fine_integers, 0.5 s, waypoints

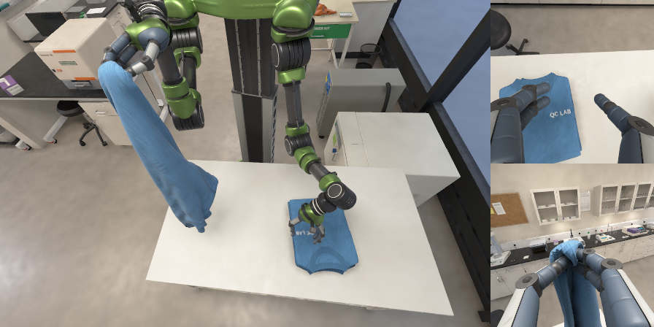R 618 1 1730, 99 0 -15, 0 -100 0, 0, tips 0 -10 145, 12 6 147, -12 6 147. L 597 440 1083, 43 0 -91, 8 -100 4, 66, tips 0 42 145, 12 -41 146, -12 -41 146. Base. Camera 881 370 1960, -50 -25 -83, -34 94 -8
61835,67,172972,23775,-5,20475,0,0,-997,14522,1151,603,14695,-1151,552,14684,59741,43967,108288,30464,1374,6797,6569,0,4206,14514,1151,-4073,14634,-1152,-4073,14634,0,0,0

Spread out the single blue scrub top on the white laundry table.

61856,124,176000,23397,-31,20934,0,0,2133,12558,1151,-1935,13253,-1152,-1942,13263,59724,43975,108293,30462,1374,6796,6610,0,4234,14515,1152,-4055,14650,-1152,-4055,14650,0,0,0
